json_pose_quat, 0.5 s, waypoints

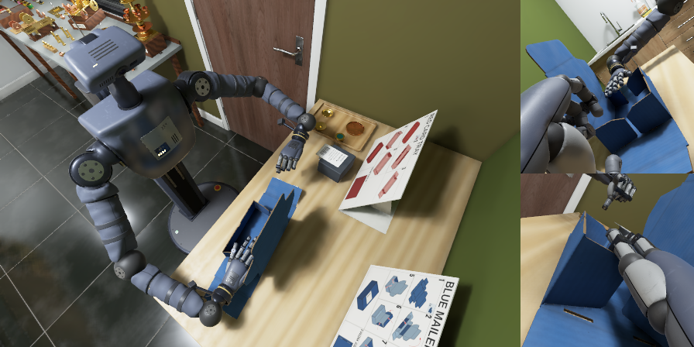R 516 -119 8, -17 57 -80, -1 82 58, 30, tips 55 104 74, 27 143 97, 4 154 102, -18 146 96, -40 123 85. L 456 228 120, 8 -57 -82, -11 81 -58, 29, tips 16 -16 107, 16 -77 108, 6 -44 74, -10 -40 66, -21 -39 59. Base. Camera 778 -205 969, -39 37 -84, 79 60 -9
{"right": {"position": [0.516, -0.119, 0.008], "rotation": [0.080, 0.029, -0.949, -0.302], "gripper": 0.030, "thumb": [0.055, 0.104, 0.074], "index": [0.027, 0.143, 0.097], "middle": [0.004, 0.154, 0.102], "ring": [-0.018, 0.146, 0.096], "little": [-0.040, 0.123, 0.085]}, "left": {"position": [0.456, 0.228, 0.120], "rotation": [0.020, -0.067, 0.951, -0.302], "gripper": 0.029, "thumb": [0.016, -0.016, 0.107], "index": [0.016, -0.077, 0.108], "middle": [0.006, -0.044, 0.074], "ring": [-0.010, -0.040, 0.066], "little": [-0.021, -0.039, 0.059]}, "base": [0.000, 0.000, 0.000]}

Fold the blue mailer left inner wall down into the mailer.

{"right": {"position": [0.515, -0.119, 0.000], "rotation": [0.088, 0.026, -0.950, -0.298], "thumb": [0.056, 0.104, 0.075], "index": [0.027, 0.143, 0.098], "middle": [0.004, 0.153, 0.101], "ring": [-0.018, 0.148, 0.094], "little": [-0.041, 0.121, 0.087]}, "left": {"position": [0.458, 0.288, 0.102], "rotation": [0.019, -0.066, 0.951, -0.300], "gripper": 0.030, "middle": [0.006, -0.044, 0.073], "little": [-0.022, -0.040, 0.059]}, "base": [0.000, 0.000, -0.001]}
